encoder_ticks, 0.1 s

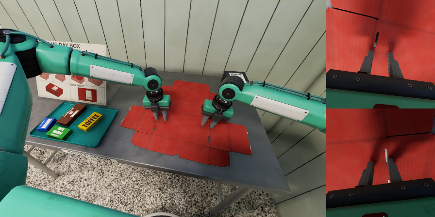R joints 84 36 -89 105 88 -80 68, 560 -98 18, 1 17 -99, 1 -99 -17, 31. L joints 107 35 -118 106 103 -60 65, 556 117 18, 0 -17 -99, -1 -99 17, 30. Torso joints 485. Base. Head 12 44. Camera 134 17 499, 70 15 -70, 21 -98 0
3006,2460,1041,3243,3046,1136,2823,31,3265,2441,707,3258,3219,1364,2784,30,485,0,0,2048,2184,2548

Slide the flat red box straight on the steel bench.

3014,2462,1048,3248,3060,1125,2826,31,3276,2444,712,3265,3232,1354,2789,30,484,0,0,2048,2184,2548
